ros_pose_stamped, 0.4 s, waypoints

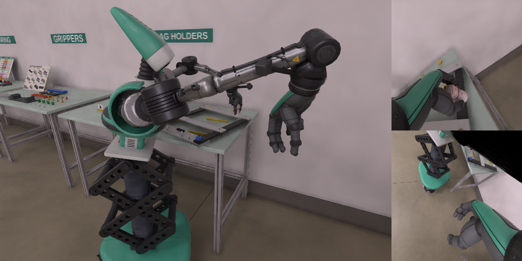R 472 -526 304, 6 -34 -94, -16 92 -35, 44, tips 15 17 124, 24 76 125, 6 77 126, -10 40 66, -22 39 60. L 520 252 142, 0 1 -100, -48 -87 -1, 23, tips 15 -26 124, 24 -64 125, 6 -65 125, -10 -43 56, -22 -42 51. Base. Camera 254 -985 545, 2 92 -38, 100 -3 -2
right_pose: {position: {x: 0.4716, y: -0.5260, z: 0.3041}, orientation: {x: -0.084, y: 0.981, z: -0.176, w: 0.018}}
right_gripper: {position: 0.0445}
right_thumb: {thumb_x: 0.0153, thumb_y: 0.0170, thumb_z: 0.1242}
right_index: {index_x: 0.0240, index_y: 0.0763, index_z: 0.1253}
right_middle: {middle_x: 0.0059, middle_y: 0.0767, middle_z: 0.1256}
right_ring: {ring_x: -0.0099, ring_y: 0.0403, ring_z: 0.0663}
right_little: {little_x: -0.0216, little_y: 0.0388, little_z: 0.0597}
left_pose: {position: {x: 0.5198, y: 0.2520, z: 0.1419}, orientation: {x: -0.968, y: 0.250, z: 0.001, w: 0.003}}
left_gripper: {position: 0.0235}
left_thumb: {thumb_x: 0.0152, thumb_y: -0.0262, thumb_z: 0.1243}
left_index: {index_x: 0.0244, index_y: -0.0645, index_z: 0.1255}
left_middle: {middle_x: 0.0061, middle_y: -0.0649, middle_z: 0.1251}
left_ring: {ring_x: -0.0097, ring_y: -0.0429, ring_z: 0.0558}
left_little: {little_x: -0.0220, little_y: -0.0416, little_z: 0.0509}
base: {forward: 0.0000, left: 0.0000, turn_left: 0.000}

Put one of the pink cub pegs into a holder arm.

right_pose: {position: {x: 0.4715, y: -0.5254, z: 0.3047}, orientation: {x: -0.084, y: 0.981, z: -0.176, w: 0.018}}
left_pose: {position: {x: 0.5201, y: 0.2438, z: 0.1435}, orientation: {x: -0.966, y: 0.259, z: 0.000, w: -0.002}}
left_gripper: {position: 0.0088}
left_thumb: {thumb_x: 0.0163, thumb_y: -0.0412, thumb_z: 0.1203}
left_index: {index_x: 0.0230, index_y: -0.0565, index_z: 0.1233}
left_middle: {middle_x: 0.0059, middle_y: -0.0579, middle_z: 0.1222}
left_ring: {ring_x: -0.0098, ring_y: -0.0431, ring_z: 0.0557}
left_little: {little_x: -0.0217, little_y: -0.0416, little_z: 0.0509}
